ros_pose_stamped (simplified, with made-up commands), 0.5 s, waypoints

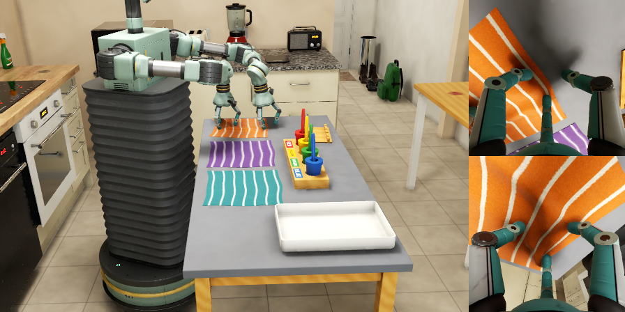R 333 162 15, 0 0 -100, -93 -38 0, 76, tips 0 -47 147, 39 23 146, -39 23 146. L 519 209 19, 16 7 -99, 91 37 17, 54, tips 0 35 146, 30 -18 146, -31 -18 147. Base. Camera 1113 -1667 739, -34 85 -41, 93 36 -3
right_pose: {position: {x: 0.3335, y: 0.1619, z: 0.0153}, orientation: {x: -0.830, y: 0.558, z: 0.000, w: 0.001}}
right_gripper: {position: 0.0761}
right_thumb: {thumb_x: 0.0000, thumb_y: -0.0473, thumb_z: 0.1468}
right_index: {index_x: 0.0394, index_y: 0.0229, index_z: 0.1462}
right_middle: {middle_x: -0.0392, middle_y: 0.0227, middle_z: 0.1463}
left_pose: {position: {x: 0.5193, y: 0.2091, z: 0.0190}, orientation: {x: 0.555, y: 0.827, z: 0.072, w: 0.047}}
left_gripper: {position: 0.0541}
left_thumb: {thumb_x: 0.0000, thumb_y: 0.0350, thumb_z: 0.1462}
left_index: {index_x: 0.0301, index_y: -0.0177, index_z: 0.1464}
left_middle: {middle_x: -0.0305, middle_y: -0.0176, middle_z: 0.1469}
base: {forward: 0.0000, left: 0.0000, turn_left: 0.000}

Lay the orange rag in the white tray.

right_pose: {position: {x: 0.3331, y: 0.1618, z: 0.0137}, orientation: {x: -0.830, y: 0.557, z: 0.000, w: 0.002}}
right_gripper: {position: 0.0179}
right_thumb: {thumb_x: 0.0000, thumb_y: -0.0211, thumb_z: 0.1399}
right_index: {index_x: 0.0085, index_y: 0.0052, index_z: 0.1353}
right_middle: {middle_x: -0.0073, middle_y: 0.0047, middle_z: 0.1355}
left_pose: {position: {x: 0.5194, y: 0.2091, z: 0.0181}, orientation: {x: 0.555, y: 0.827, z: 0.073, w: 0.047}}
left_gripper: {position: 0.0560}
left_thumb: {thumb_x: 0.0000, thumb_y: 0.0355, thumb_z: 0.1463}
left_index: {index_x: 0.0305, index_y: -0.0177, index_z: 0.1469}
left_middle: {middle_x: -0.0323, middle_y: -0.0204, middle_z: 0.1475}
base: {forward: -0.0001, left: 0.0001, turn_left: 0.000}
